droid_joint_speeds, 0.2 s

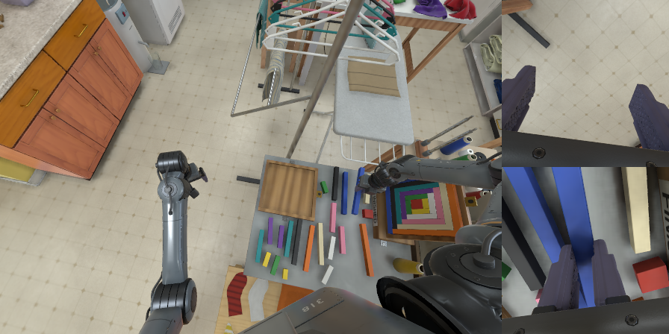R joints 32 77 -97 78 -25 0 -45, 214 -596 961, 0 0 -100, -69 -73 0, 18. L joints 16 -5 -18 87 3 -104 16, 502 99 1129, 0 0 -100, 0 100 0, 94. Torso joints 756. Base. Camera 211 -23 1863, 33 -15 -93, -41 -91 0

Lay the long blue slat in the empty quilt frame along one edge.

[0.09, -0.18, 0.26, 0.15, -0.32, -0.33, 0.99, 1.00, 0.00, 0.00, 0.00, 0.00, 0.00, 0.00, 0.00, 0.00, 0.000, 0.000, 0.000, 0.00]
